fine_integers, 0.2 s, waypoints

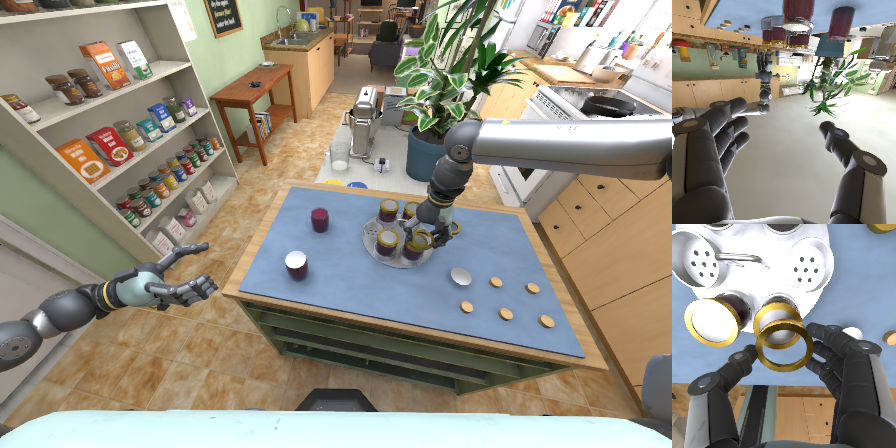R 550 -253 1023, 0 -1 -100, -6 -100 1, 60, tips 0 -39 144, 23 33 146, 0 39 147, -23 32 146. L 394 298 1115, 44 -90 -2, 90 44 1, 84, tips 0 51 145, 23 -50 146, 0 -50 147, -23 -50 147. Base. Camera 133 2 1543, 67 1 -74, 1 -100 0
54975,-25265,102304,31278,-910,43,6030,0,-3867,14446,2303,3311,14621,0,3933,14668,-2303,3194,14619,39363,29794,111481,8813,14031,-8533,8357,0,5144,14505,2303,-4964,14647,0,-4983,14664,-2303,-4975,14669,0,0,0

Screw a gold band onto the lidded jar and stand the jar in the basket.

54236,-19733,102492,31263,1880,50,4537,0,-1147,13777,2303,1937,14331,0,2189,14371,-2303,1820,14313,39354,29798,111476,8812,14028,-8534,8415,0,5093,14493,2303,-5033,14639,0,-5031,14659,-2303,-5009,14668,-8,-6,-3
